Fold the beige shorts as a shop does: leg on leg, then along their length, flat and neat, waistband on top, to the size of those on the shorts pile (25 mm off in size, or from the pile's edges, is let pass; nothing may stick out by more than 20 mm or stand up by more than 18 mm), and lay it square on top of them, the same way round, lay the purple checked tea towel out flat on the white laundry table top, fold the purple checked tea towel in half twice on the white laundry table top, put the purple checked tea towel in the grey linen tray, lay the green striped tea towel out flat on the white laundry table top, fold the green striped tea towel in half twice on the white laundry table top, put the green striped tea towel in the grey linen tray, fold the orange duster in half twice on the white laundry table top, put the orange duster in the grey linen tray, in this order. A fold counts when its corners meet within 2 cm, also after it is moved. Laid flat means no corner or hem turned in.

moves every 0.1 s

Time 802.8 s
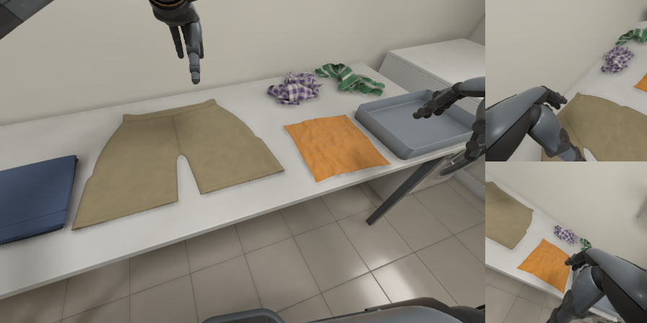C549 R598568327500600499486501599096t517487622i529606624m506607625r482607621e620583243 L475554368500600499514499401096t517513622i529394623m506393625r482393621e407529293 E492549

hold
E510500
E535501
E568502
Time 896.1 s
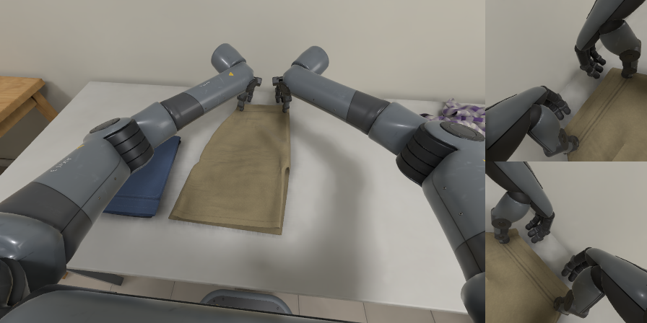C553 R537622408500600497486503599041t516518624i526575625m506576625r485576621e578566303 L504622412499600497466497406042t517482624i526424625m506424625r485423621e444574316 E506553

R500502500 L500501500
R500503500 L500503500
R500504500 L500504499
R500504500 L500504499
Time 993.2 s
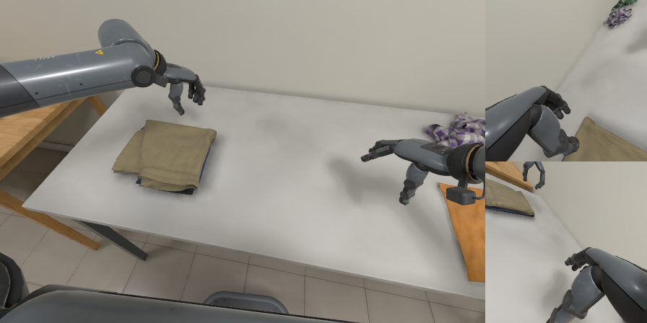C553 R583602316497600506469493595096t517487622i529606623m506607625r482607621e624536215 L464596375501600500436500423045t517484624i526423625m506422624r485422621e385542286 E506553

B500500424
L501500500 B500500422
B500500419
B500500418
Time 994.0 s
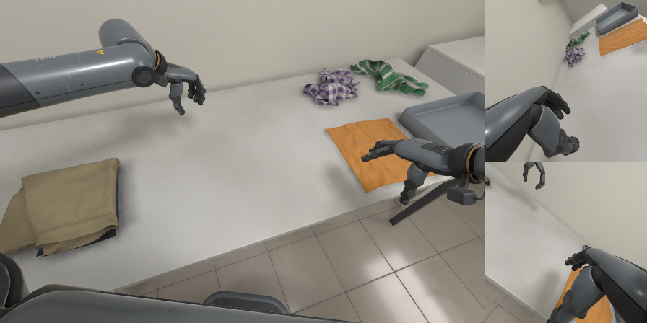C553 R583602316497600506469493595096t517487622i529606623m506607625r482607621e624536211 L464597375501600500436500423045t517484624i526423625m506422624r485422621e387542290 E506553

B500500415
B500500415
B500500415
B500500417
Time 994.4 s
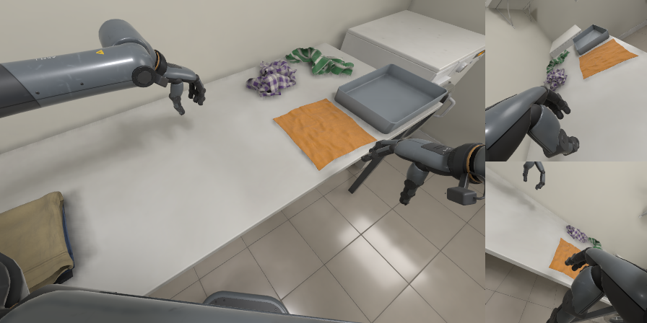C553 R583602316497600506469493595096t517487622i529606623m506607625r482607621e624536215 L464597375501600500436500423045t517484624i526423625m506422624r485422621e385542286 E506553

B500500419
B500500421
B500500424
B500500426
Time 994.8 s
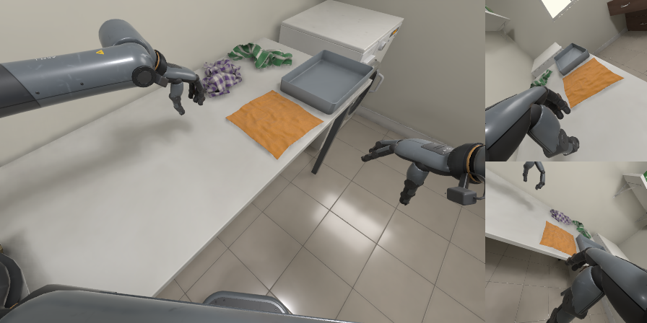C553 R583602316497600506469493595096t517487622i529606623m506607625r482607621e624536215 L464597375501600500436500423045t517484624i526423625m506422624r485422621e385542287 E506553

B500500429
B500500433
B500500436
B500500440
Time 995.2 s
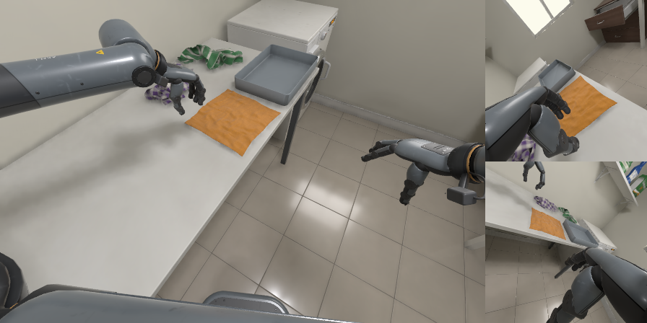C553 R583602316497600506469493595096t517487622i529606623m506607625r482607621e624536211 L464596375501600500436500423045t517484624i526423625m506422624r485422621e387542290 E506553

R499500500 B500500443
L499500499 B500500449
B500500454
B500500458
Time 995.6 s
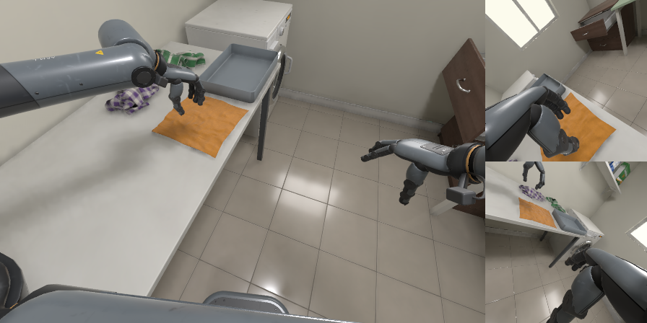C553 R583602316497600506469493595096t517487622i529606623m506607625r482607621e624536214 L464597375501600500436500423045t517484624i526423625m506422624r485422621e386542288 E506553

B500500462
L499500500 B500500468
B500500474
R499500501 B500500479
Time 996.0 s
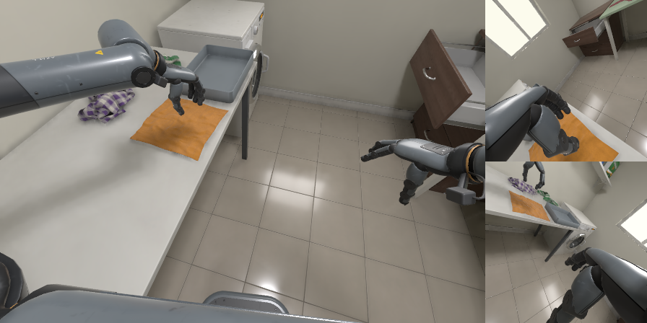C553 R583602316497600506469493595096t517487622i529606623m506607625r482607621e624536212 L464597375501600500436500423045t517484624i526423625m506422624r485422621e387542290 E506553

B500500485
L498500500 B500500490
hold
B504500499
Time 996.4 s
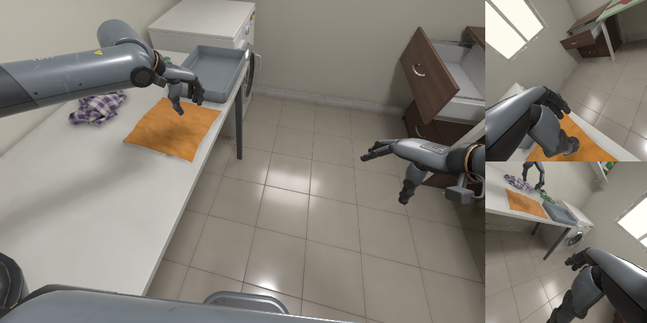C553 R583602317497600506469493595096t517487622i529606623m506607625r482607621e624535212 L463597375501600500436500423045t517484624i526423625m506422624r485422621e387542289 E506553

B513500500
B524500500
L501502504 B535500500
B544500501
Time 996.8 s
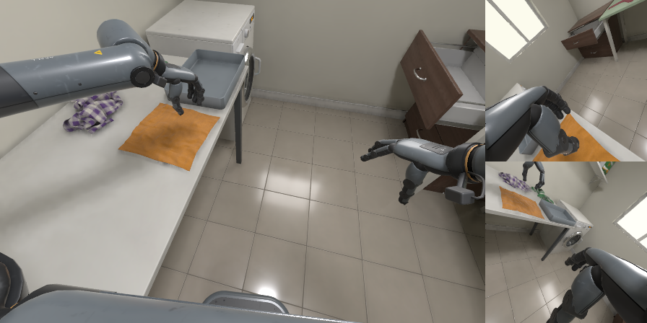C553 R583602317497600507469493595096t517487622i529606623m506607625r482607621e624536210 L463596375501600500436501423045t517484624i526423625m506422624r485422621e387542288 E506553

B551500500
B558500500
B562500500
B565500500
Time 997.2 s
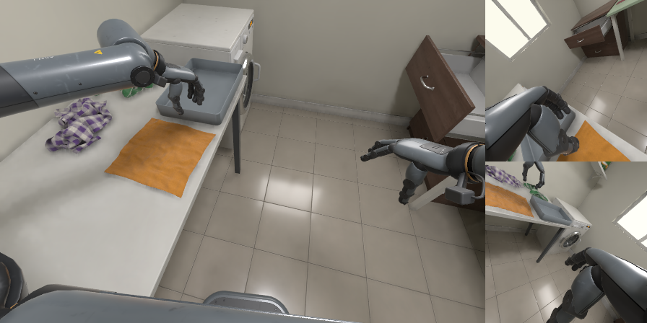C553 R583602317497600507469493595096t517487622i529606623m506607625r482607621e624535209 L463596375501600500436500423045t517484624i526423625m506422624r485422621e387542286 E506553

B566500499
B564500499
B563499499
B557500499
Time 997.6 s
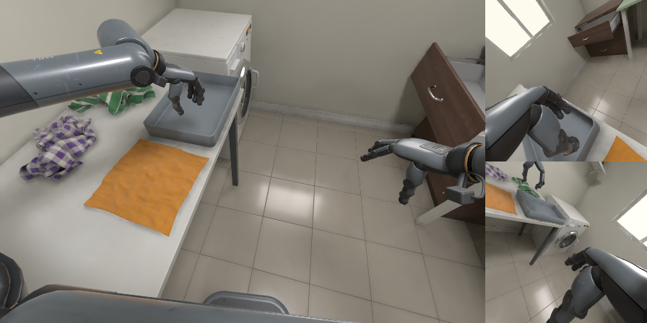C553 R583602317497600506469493595096t517487622i529606623m506607625r482607621e624535209 L463597375501600500436500423045t517484624i526423625m506422624r485422621e387542286 E506553

B551500500
B543500501
B534500500
B523500500
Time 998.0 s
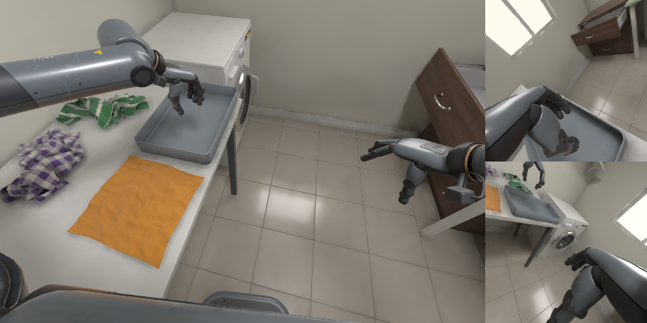C553 R583602316497600506469493595096t517487622i529606623m506607625r482607621e624535210 L463597374501600499436500423045t517484624i526423625m506422624r485422621e387542287 E506553

B513500500
B504500502
B500500507
B499500516
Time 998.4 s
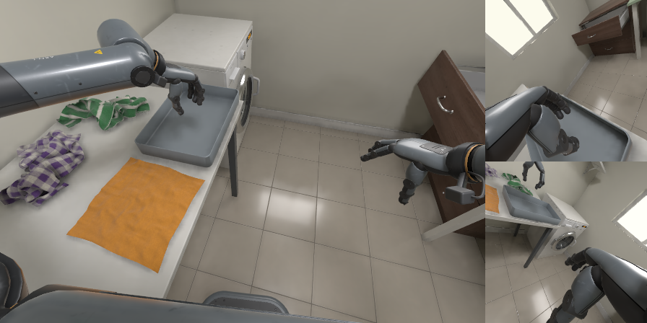C553 R583602317497600507469493595096t517487622i529606623m506607625r482607621e624535212 L463596375501600500436500423045t517484624i526423625m506422624r485422621e387542290 E506553

B500500527
R499500502 L498501501500499500500 B500500536
R498500502 B500500544
R498500500500499500500 B500500551
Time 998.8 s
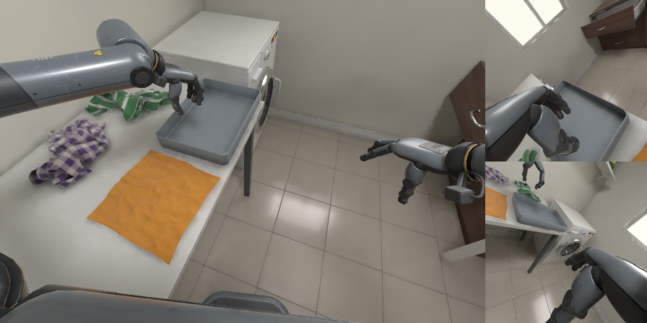C553 R582602317497600506469493595096t517487622i529606623m506607625r482607621e624535210 L463596375500600500437500423045t517484624i526423625m506422624r485422621e388542291 E506553

B500500557
R500499500 L499500499 B500500563
B500500569
B500500574
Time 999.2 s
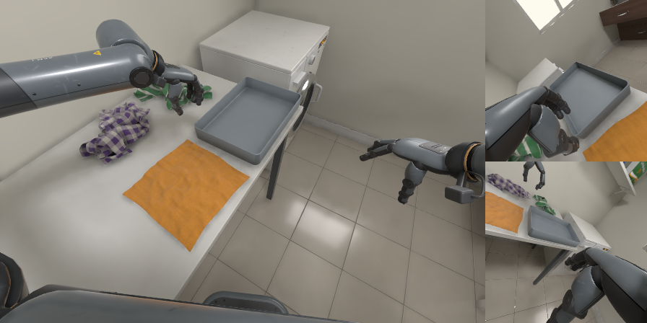C553 R582602317497600506468493595096t517487622i529606623m506607625r482607621e624535209 L463596375500600500436500423045t517484624i526423625m506422624r485422621e388542292 E506553

R499500500 B500500578
B500500579
B500500581
B500500582
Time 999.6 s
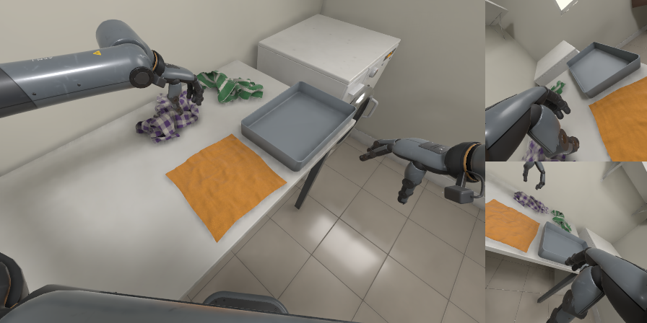C553 R582602317497600506468493595096t517487622i529606623m506607625r482607621e624535209 L463596375501600500436500423045t517484624i526423625m506422624r485422621e389542292 E506553

B500500581
B500500578
B500500576
B500500572
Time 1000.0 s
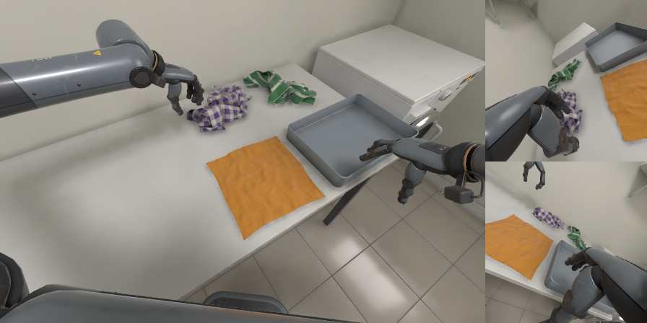C553 R582602317497600506468493595096t517487622i529606623m506607625r482607621e624535209 L463597375501600500436500423045t517484624i526423625m506422624r485422621e389541292 E506553

B500500567
B500500560
B500500554
B500500547
